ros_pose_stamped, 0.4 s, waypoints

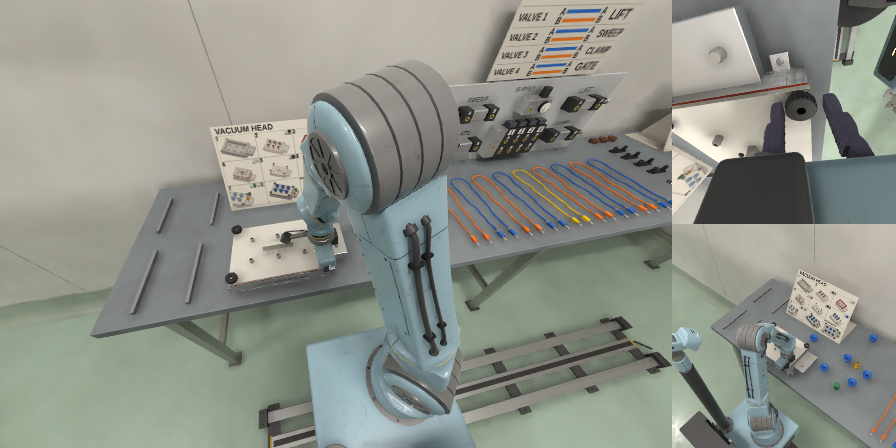R 379 130 78, 0 0 -100, -100 -3 0, 39. Base. Camera 17 168 624, 65 -14 -75, -21 -98 0
pose: {position: {x: 0.3795, y: 0.1301, z: 0.0776}, orientation: {x: -0.718, y: 0.696, z: -0.001, w: 0.000}}
gripper: {position: 0.0391}
base: {forward: 0.0000, left: 0.0000, turn_left: 0.000}

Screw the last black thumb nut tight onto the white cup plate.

pose: {position: {x: 0.3724, y: 0.1434, z: 0.0778}, orientation: {x: -0.943, y: 0.333, z: -0.001, w: 0.001}}
base: {forward: 0.0000, left: 0.0002, turn_left: 0.000}
